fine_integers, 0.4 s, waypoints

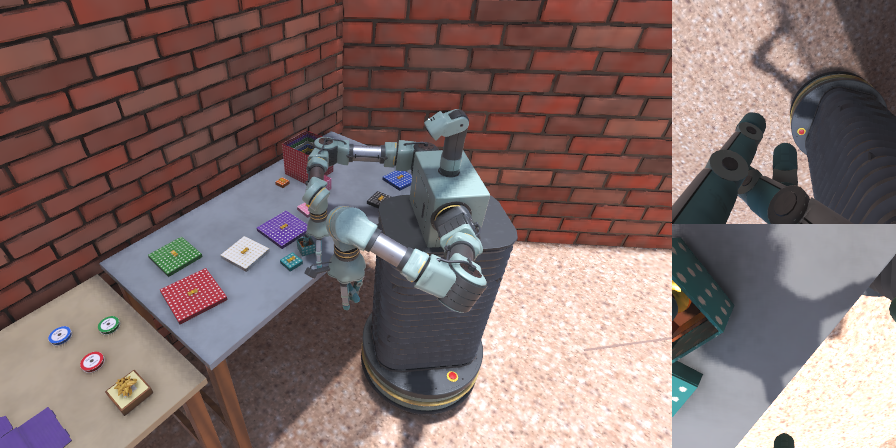R 441 17 861, -6 6 -100, -73 68 9, 142, tips 0 -82 147, 71 41 147, -71 41 147. L 402 422 1085, 0 0 -100, 69 -72 0, 32, tips 0 -34 130, 16 -14 157, -15 -7 155. Base. Camera 487 1148 1936, -6 -76 -64, -100 9 -1
44098,1722,86072,12458,-28432,-1244,14210,0,-8198,14684,7058,4067,14654,-7104,4112,14670,40232,42244,108482,-29122,-11766,21,3193,0,-3362,13000,1640,-1441,15660,-1466,-744,15535,0,0,0

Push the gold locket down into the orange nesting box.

44442,1744,85339,12464,-28428,-1247,14210,0,-8197,14597,7080,4080,14645,-7149,4067,14687,40238,42237,108483,-29117,-11760,15,3236,0,-3327,13008,1650,-1437,15680,-1500,-781,15526,14,2,1
